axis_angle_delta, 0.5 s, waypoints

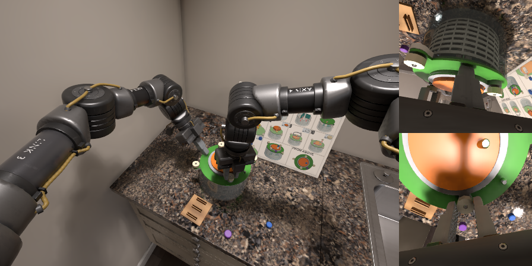R 501 -46 140, 0 0 -100, 32 -95 0, 24. L 606 52 124, -25 -60 -76, 92 -39 0, 0. Base. Camera 131 11 675, 72 9 -69, 13 -99 0

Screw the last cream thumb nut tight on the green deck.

right position: 0.0 0.1 0.0; rotation: 0.00 0.00 -1.00 66.2; gripper: 0.0
left position: 0.0 0.0 -0.2; rotation: 0.90 -0.39 0.20 0.2; gripper: 0.0
base: 0.0 0.0 0.0
